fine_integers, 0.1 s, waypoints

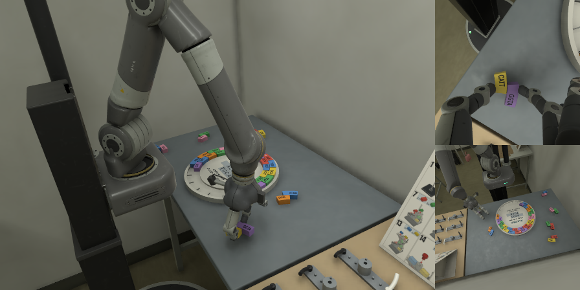R 281 -231 57, -5 13 -99, 84 55 3, 44, tips 0 -36 176, 30 123 159, 0 32 178, -30 119 162. Base. Camera -64 -889 720, 37 80 -47, 88 -46 -9
28098,-23104,5665,-14404,-26669,-1379,4449,0,-3606,17600,3034,12270,15887,0,3173,17788,-3034,11882,16212,0,0,0

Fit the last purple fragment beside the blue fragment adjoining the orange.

28745,-21832,6825,-13492,-27095,-1322,2949,0,-2621,17406,3034,11534,16538,0,1833,17475,-3034,11426,16623,0,0,0
